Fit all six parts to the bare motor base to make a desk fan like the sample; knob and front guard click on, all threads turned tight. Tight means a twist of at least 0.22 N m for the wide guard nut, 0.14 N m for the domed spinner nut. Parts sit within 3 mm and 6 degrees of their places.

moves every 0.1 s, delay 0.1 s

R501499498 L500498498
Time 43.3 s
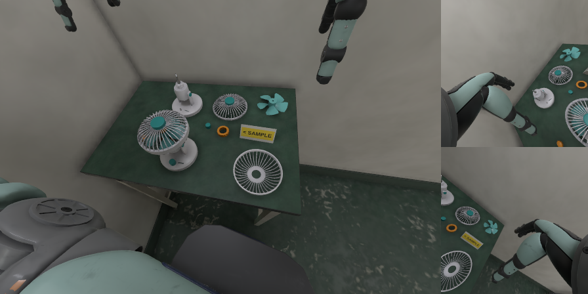C559 R527524296500600500538500593080t513490603i518589604m503590605e586483242 L444520335500600500462500407080t513510603i518411604m503410605e381517282

R500497498 L500496498
R500491497e498492497 L500491497e499490496
R500485497501500500500e497484494 L500485496501500500500e498481491
R500479496e497478493 L500480495e498471487
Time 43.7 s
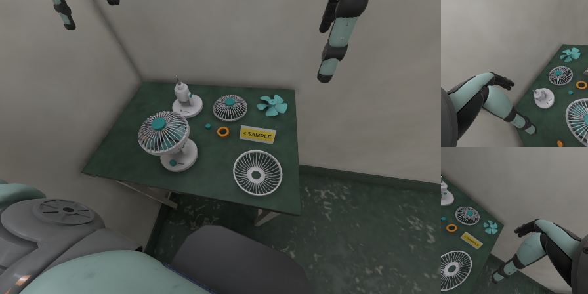C558 R527523296501600500538500593080t513490603i518589604m503590605e586484242 L444520335500600500462500407080t513510603i518411604m503410605e382517282

R500476496e496476492 L499476495e499463483
R500473498e495475492 L500472497e501456479
R501474499e495476493 L500473498e503455478
R502477499e497478494 L501477499e503460481
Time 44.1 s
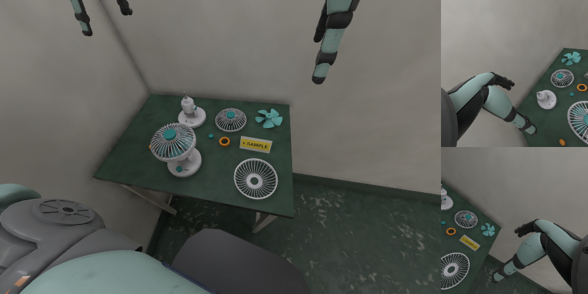C555 R529524302501600500538499592080t513490603i518589604m503590605e586485244 L447520341500600501462501408080t513510603i518411604m503410605e384513282

R501480499501500500500e497479495 L501479500e503465485
R501479500e496479495 L500479499e503466487
R501478499e497479495 L500478498e503466487
R501478498e497479495 L501478498e504466488
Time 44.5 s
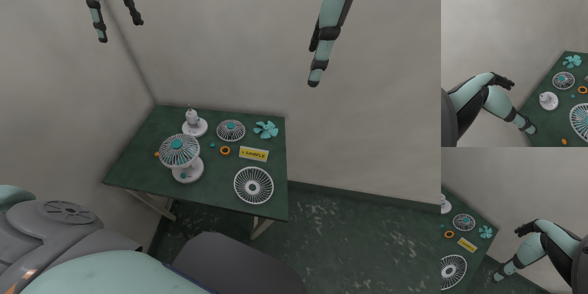C553 R532526308501600501538499592080t513490603i518589604m503590605e587486246 L449522347500600500461500408080t513510603i518411604m503410605e388507280

R501481499500500500500e497480496 L501480499e504469491
R501481499e497480497 L501480499e504471492
R501480499e497480497 L501479499e504471492
R501480499e497480497 L501479499e504471493
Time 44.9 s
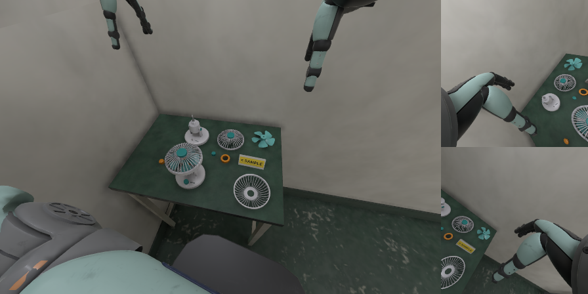C551 R534528312501600501539499592080t513490603i518589604m503590605e588487248 L452524352500600501461500408080t513510603i518411604m503410605e392503281

R501479499e497480497 L501479499e505471494
R501479499e497480497 L501479499e505472495
R501480499e497480497 L501479499e504473495
R501480499e497480497 L501479499e504474496
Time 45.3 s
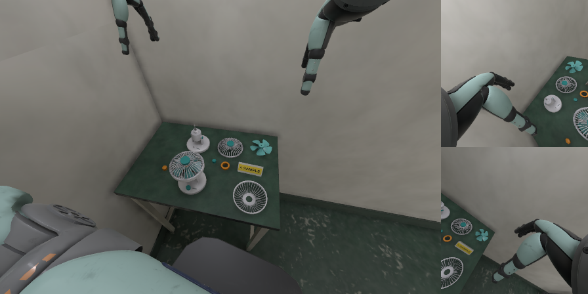C549 R536529317501600501539499592080t513490603i518589604m503590605e588488250 L454526356500600500461500408080t513510603i518411604m503410605e396500282

R501481500e497480498 L501481500e504475497
R501486500499500501500e498482499 L501486500500500500500e502477498
R501491499e500487500 L501491499e501483499
R502496499
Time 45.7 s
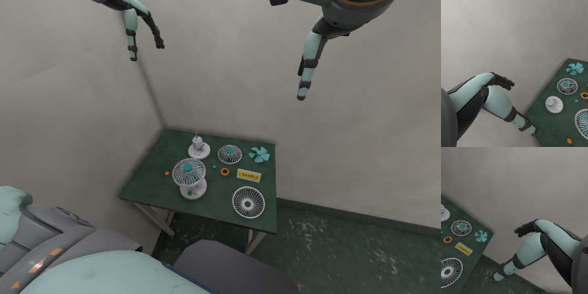C548 R537532320500600500539500592080t513490603i518589604m503590605e588489252 L455529360500600500461500408080t513510603i518411604m503410605e399499283

hold
R501498499 L501498499
hold
hold
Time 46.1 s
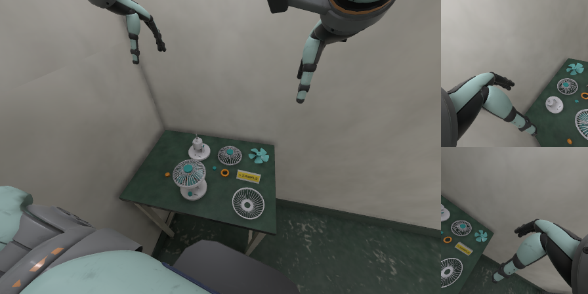C547 R538533321500600499539501592080t513490603i518589604m503590605e588489253 L456529360500600500461500408080t513510603i518411604m503410605e399498283

B501498499
B504490493
B509477483
B514467477
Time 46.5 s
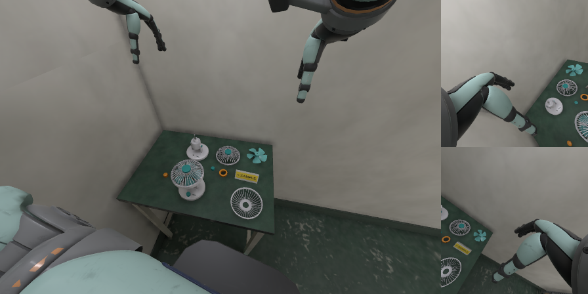C547 R538533321501600500539500592080t513490603i518589604m503590605e590488253 L456530360501600500461501408080t513510603i518411604m503410605e400498283

B514466476
B510475482
B505488492
hold
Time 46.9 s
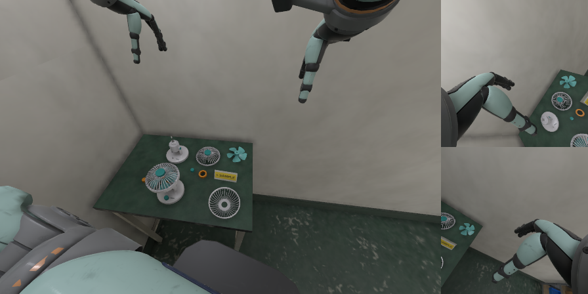C547 R538534321498600499539501592080t513490603i518589604m503590605e583489252 L455529360498600500461500408080t513510603i518411604m503410605e393497283

B500500499
B500499499
B501498498
B502496497
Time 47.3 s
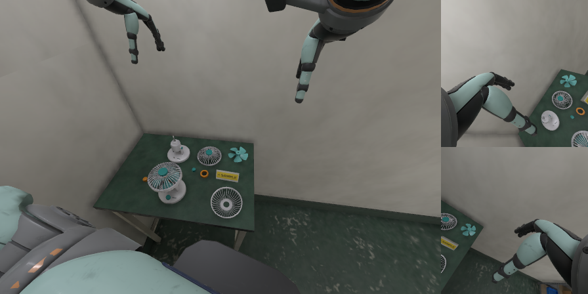C547 R538532320501600500539500592080t513490603i518589604m503590605e592488253 L456530360501600500461501408080t513510603i518411604m503410605e402498283

B502495497
B502494497
B503494496
B503494495
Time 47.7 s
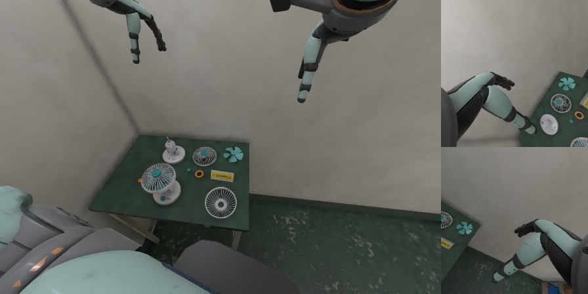C547 R538533321499600499539501592080t513490603i518589604m503590605e586489253 L455529360499600500461500408080t513510603i518411604m503410605e397497283

B503493495
B503492495
B503492494
B504492493
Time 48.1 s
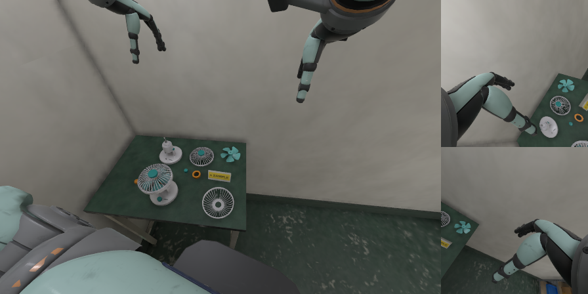C547 R538533321500600500539500592080t513490603i518589604m503590605e589488253 L456529360500600500461500408080t513510603i518411604m503410605e399498283

B504491493
B504490494
B504490494
B504491493
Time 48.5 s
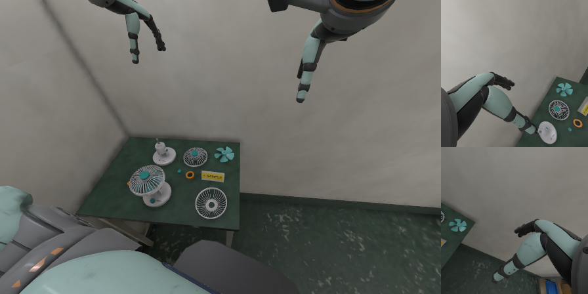C547 R538533321500600500539500592080t513490603i518589604m503590605e588488253 L455529360500600500461500408080t513510603i518411604m503410605e398498283

B504491493
B504490493
B504490493
B504491493
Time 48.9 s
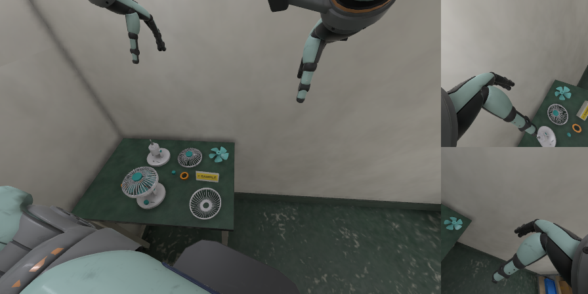C547 R538533321500600500539500592080t513490603i518589604m503590605e588488253 L456529360500600500461500408080t513510603i518411604m503410605e398498283

B504491493
B504491494
B503491494
B503492494
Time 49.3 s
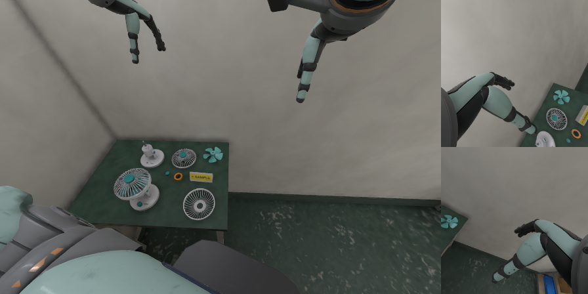C547 R538533321500600500539500592080t513490603i518589604m503590605e588488253 L455529360500600500461500408080t513510603i518411604m503410605e398498283

B503493495
B503493495
B503493496
B503494496
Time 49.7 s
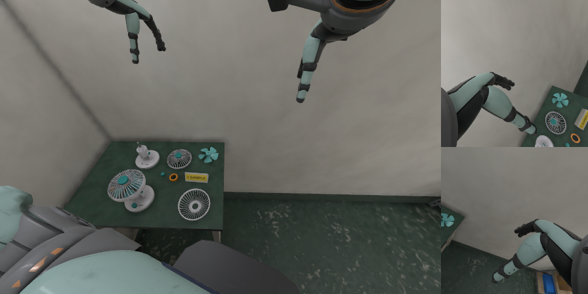C547 R538533321500600500539500592080t513490603i518589604m503590605e588488253 L456529360500600500461500408080t513510603i518411604m503410605e398498283

B502495496
B502496497
B501497498
B501498498
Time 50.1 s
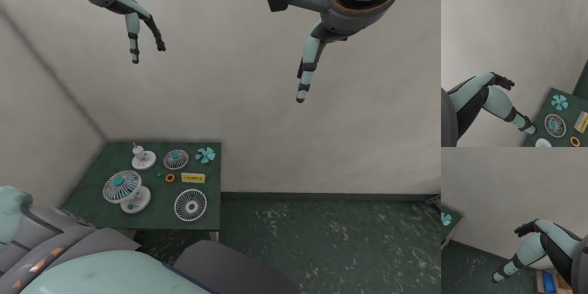C547 R538533321500600500539500592080t513490603i518589604m503590605e588488253 L455529360500600500461500408080t513510603i518411604m503410605e398498283

B501498499
hold
hold
hold
